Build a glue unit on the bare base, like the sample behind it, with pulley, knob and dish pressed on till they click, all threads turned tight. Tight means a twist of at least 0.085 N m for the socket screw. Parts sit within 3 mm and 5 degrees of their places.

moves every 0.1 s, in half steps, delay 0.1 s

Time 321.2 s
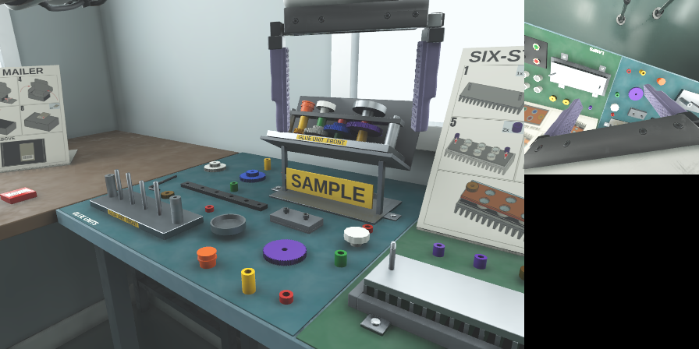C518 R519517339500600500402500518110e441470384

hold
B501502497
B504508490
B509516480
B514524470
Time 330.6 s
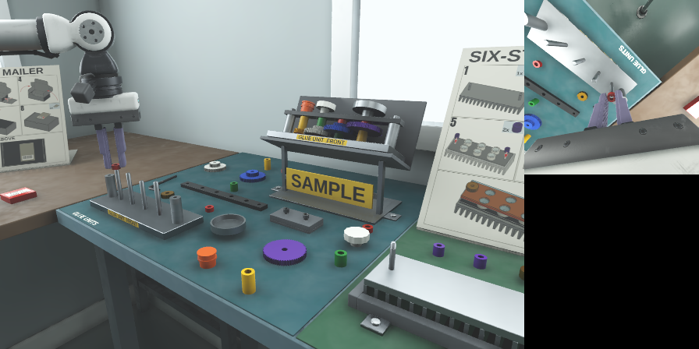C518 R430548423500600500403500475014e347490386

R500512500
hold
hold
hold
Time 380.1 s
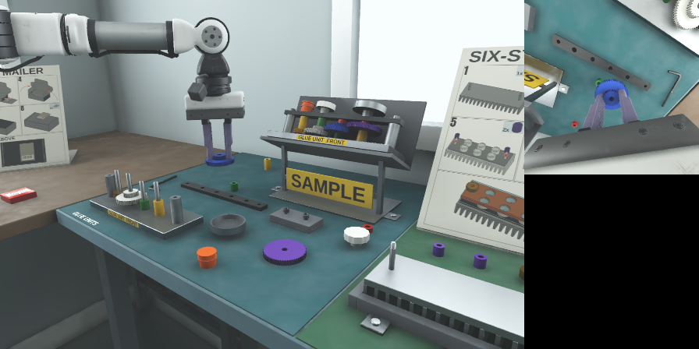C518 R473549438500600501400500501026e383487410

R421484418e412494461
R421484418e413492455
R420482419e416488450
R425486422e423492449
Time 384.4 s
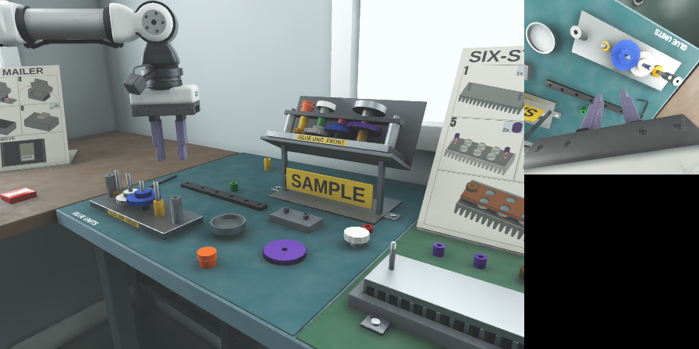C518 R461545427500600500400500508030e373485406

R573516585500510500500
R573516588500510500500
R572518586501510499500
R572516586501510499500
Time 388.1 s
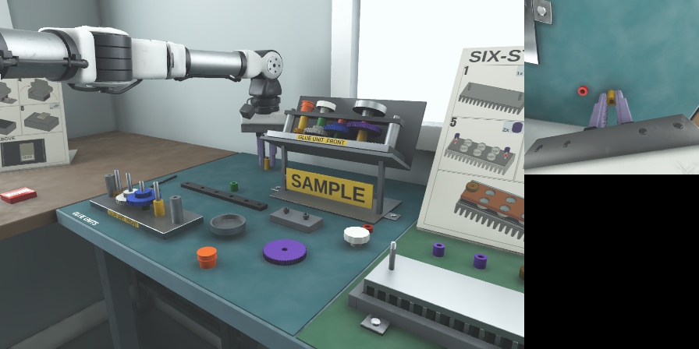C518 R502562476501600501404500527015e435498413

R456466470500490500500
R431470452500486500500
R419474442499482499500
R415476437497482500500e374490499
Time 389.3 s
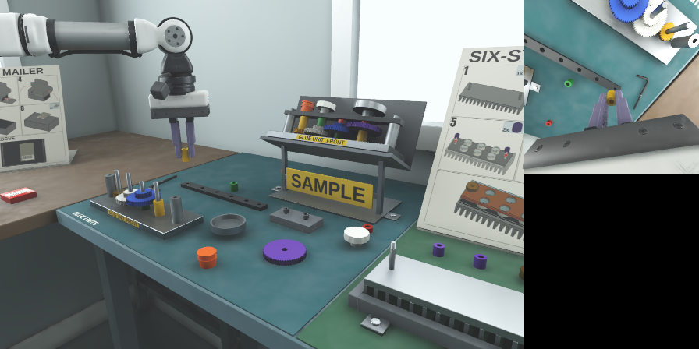C518 R454548441501600501400501493015e371487405

R412478437499482501500
R413480439499480501500
R417482440497480500500
R431488449499482501500
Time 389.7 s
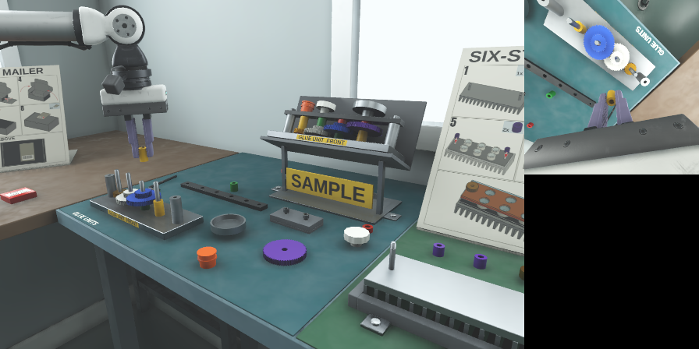C518 R437544428500600501402500479015e354484392

R452498466
R472506482
hold
R496504498
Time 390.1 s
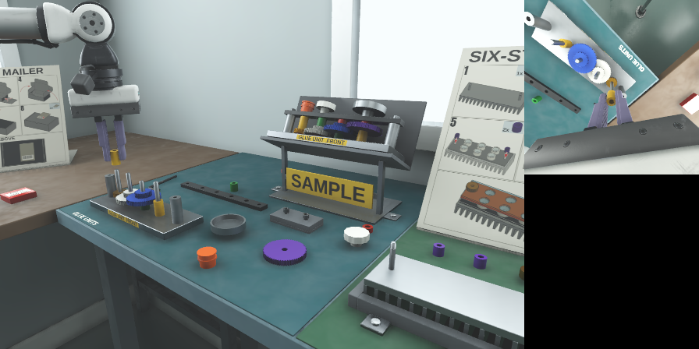C518 R430544423499600500403499475015e348484386

R500502500
hold
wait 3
R501504499
R503508500
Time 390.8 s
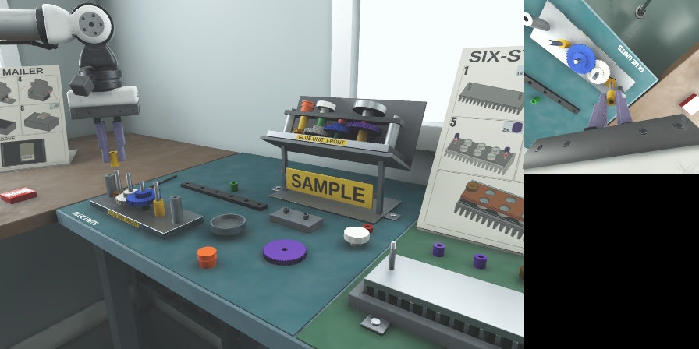C518 R430544423499600500403499475015e348484386

R503512500
R500512500
R500512500
R500510500
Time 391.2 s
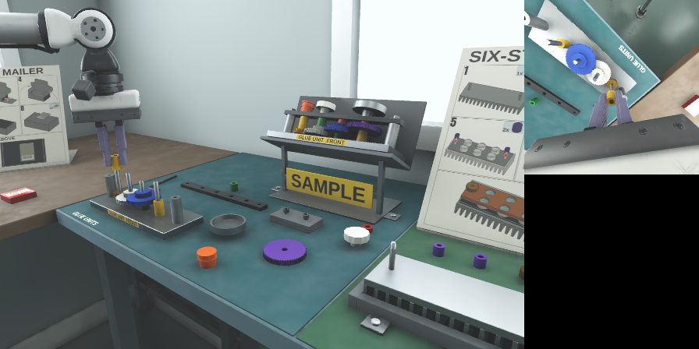C518 R430547423499600500403499475015e348485387

R500508500
hold
R500500500
hold
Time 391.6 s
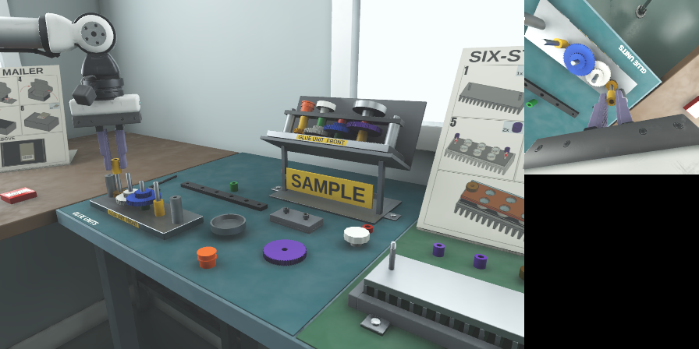C518 R430548423499600500403499475015e348485387

R500500500
R500510500
R500522500
R500536500
R500544500
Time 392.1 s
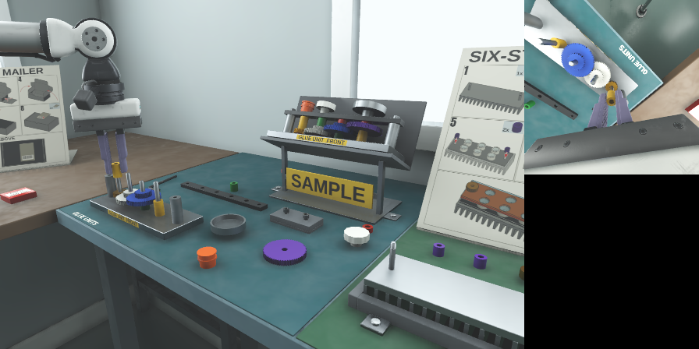C518 R430552423499600500403499475015e348487387

R500538500
R500524500500500500510e497522500
R501510499500500500508e496514498
hold
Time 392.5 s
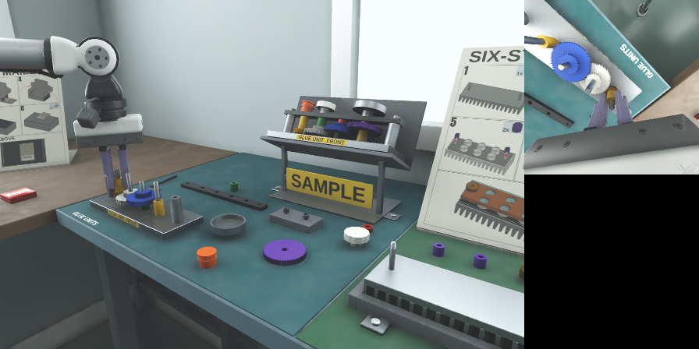C518 R430557423500600500403500475015e348491387

hold
R500502500
hold
R500498500
R500484500
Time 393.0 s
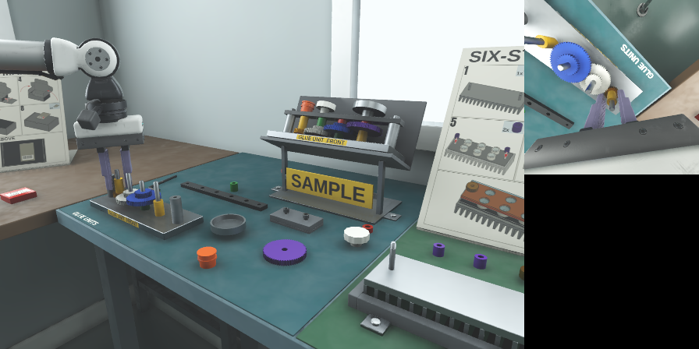C518 R430557423499600500403499475023e348491387

R501464501
R504436502
R513420505500498500500
R539436513500490500500
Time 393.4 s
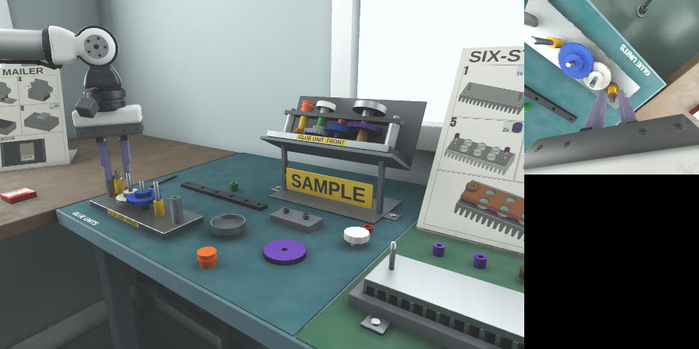C518 R431548423499600500403499475023e349485387

R567470520500480500507
R591502528499472499500
R601520529500470500500
R605528531500470500500
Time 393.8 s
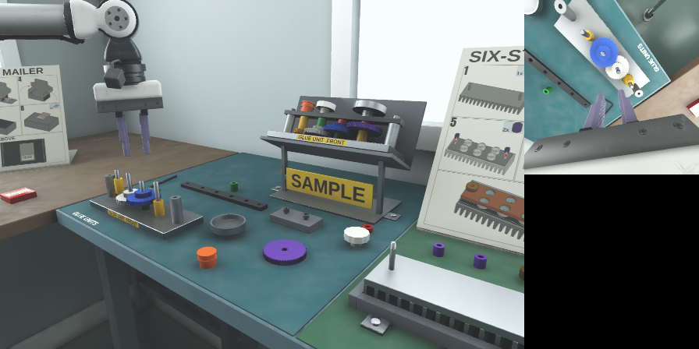C518 R445543428500600500408500461030e362483399

R606530530500470500500
R605530531501470499500
R604530530501470499500
R597528528501470499500
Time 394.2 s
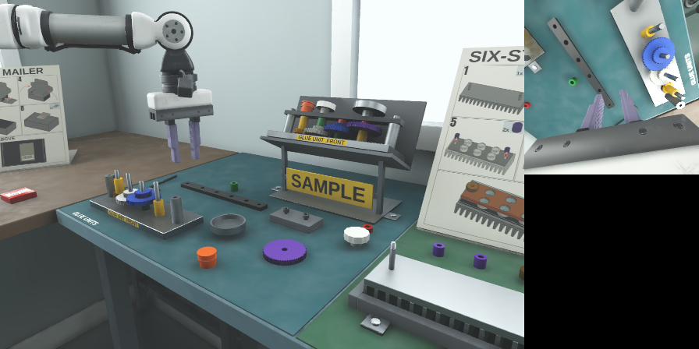C518 R467549434499600500418500443030e382486410

R583526525500472500500
R560524518501482499500
R538522511501492499500
R520516506
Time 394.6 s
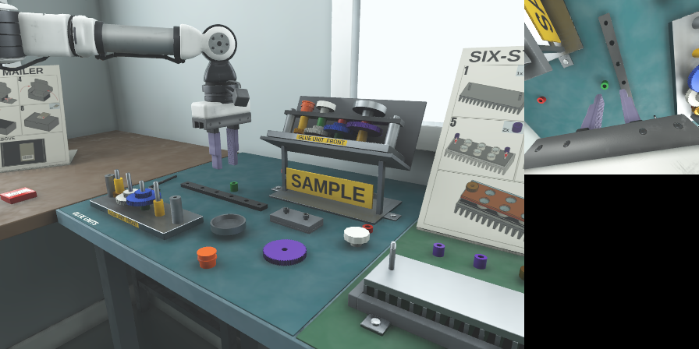C518 R482554439500600500428500430030e396489414

hold
R500502500
hold
hold
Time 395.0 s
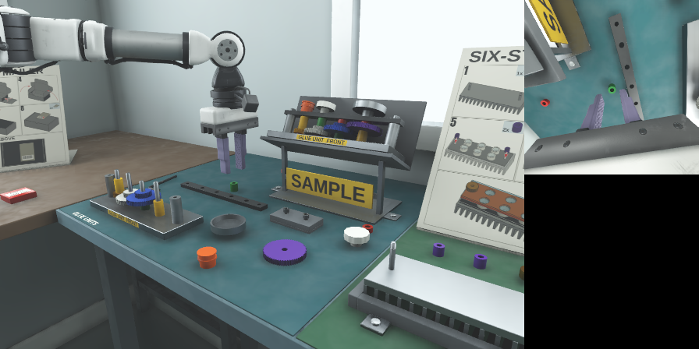C518 R484556439500600500429500430030e397489414

R499500501
hold
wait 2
R500510500
R500522500
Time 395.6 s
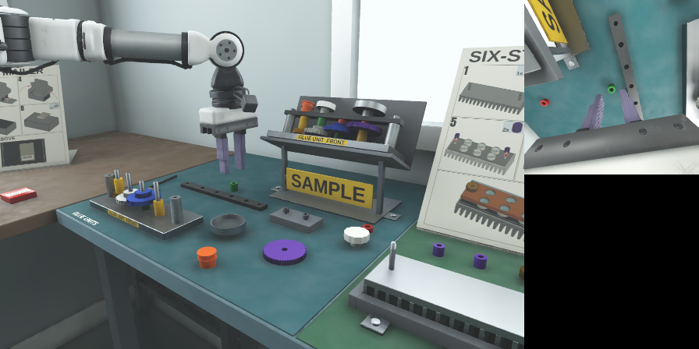C518 R483556439500600500429500430030e396489414

R500538500
R500546500
R500540500
R500526500
